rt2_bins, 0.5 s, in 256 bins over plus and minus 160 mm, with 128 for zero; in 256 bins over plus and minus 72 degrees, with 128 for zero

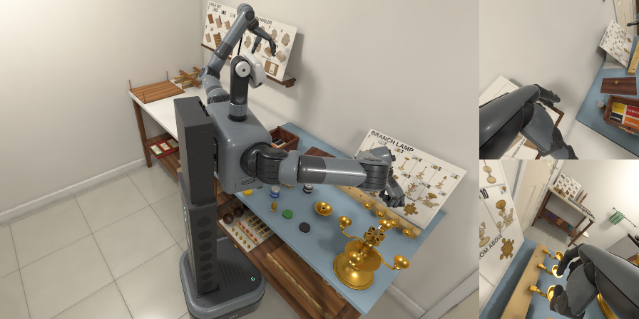R 652 -286 112, 4 -1 -100, 11 -99 1, 8, tips 17 29 108, 25 63 109, 6 44 75, -13 40 66. L 400 550 495, 1 0 -100, -98 20 -1, 96, tips 17 13 122, 29 -106 123, 6 -107 125, -18 -107 121. Base. Camera -265 -772 966, 31 71 -63, 93 -36 5

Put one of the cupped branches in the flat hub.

0 128 132 101 128 128 127 235 128 128 128 128 128 128 128 128 128 128 128 128 128 128 128 128 128 128 0 128 128 128 128 128 128 128 128 128 128 128 128 128 128 128
